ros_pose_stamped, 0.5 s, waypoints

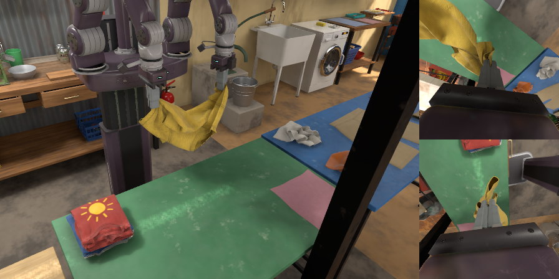R 378 -96 1260, 0 0 -100, -100 0 0, 5. L 377 191 1261, 2 0 -100, -34 94 0, 3. Base. Camera 1185 -501 1709, -65 53 -55, 60 80 6
right_pose: {position: {x: 0.3783, y: -0.0958, z: 1.2596}, orientation: {x: 0.708, y: -0.706, z: -0.002, w: 0.000}}
right_gripper: {position: 0.0047}
left_pose: {position: {x: 0.3765, y: 0.1913, z: 1.2614}, orientation: {x: -0.172, y: 0.985, z: -0.001, w: 0.008}}
left_gripper: {position: 0.0032}
base: {forward: 0.0000, left: 0.0000, turn_left: 0.000}

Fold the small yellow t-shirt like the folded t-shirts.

right_pose: {position: {x: 0.3715, y: -0.1103, z: 1.2636}, orientation: {x: 0.708, y: -0.706, z: -0.003, w: -0.001}}
right_gripper: {position: 0.0023}
left_pose: {position: {x: 0.3699, y: 0.1868, z: 1.2653}, orientation: {x: -0.192, y: 0.981, z: -0.001, w: 0.007}}
left_gripper: {position: 0.0000}
base: {forward: 0.0000, left: -0.0001, turn_left: 0.000}
